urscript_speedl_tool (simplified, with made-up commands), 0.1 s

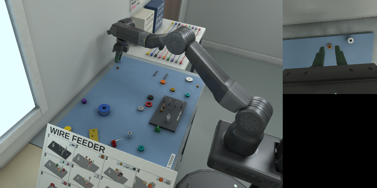R -85 769 1224, -19 98 8, 38 0 92, 26. Base. Camera 1688, 4 64 77, 100 -7 0

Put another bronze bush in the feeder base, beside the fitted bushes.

speedl(in_tool([-0.002, 0.001, 0.015, 0.00, 0.00, 0.00]), a=5)
rq_move(195)
set_base([0.000, 0.000, 0.00])
